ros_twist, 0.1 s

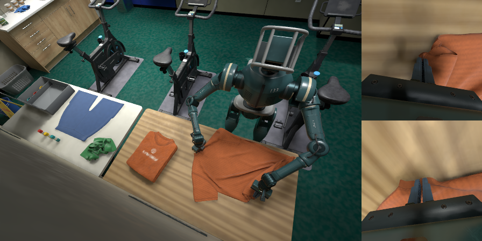R 437 -285 814, 0 -1 -100, -94 34 -1, 6. L 601 171 819, 33 -8 -94, -24 -97 -1, 3. Base. Camera 881 -66 2079, -43 -31 -85, -41 90 -13

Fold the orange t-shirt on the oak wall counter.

right_twist: {linear: {x: 0.000, y: 0.000, z: 0.000}, angular: {x: 0.00, y: 0.03, z: 0.00}}
right_gripper: {position: 0.001}
left_twist: {linear: {x: 0.000, y: 0.000, z: 0.000}, angular: {x: 0.00, y: 0.00, z: 0.00}}
left_gripper: {position: 0.004}
cmd_vel: {linear: {x: 0.000, y: 0.000}, angular: {z: 0.00}}
